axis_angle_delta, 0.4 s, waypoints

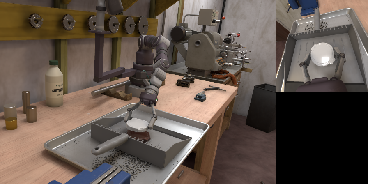R 234 -423 55, 9 -76 -65, -99 -13 1, 67. Camera 554 -998 353, -48 83 -29, 85 52 8

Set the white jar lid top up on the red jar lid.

position: 0.4 -0.3 -0.1; rotation: 0.15 -0.22 0.96 0.8; gripper: 5.7
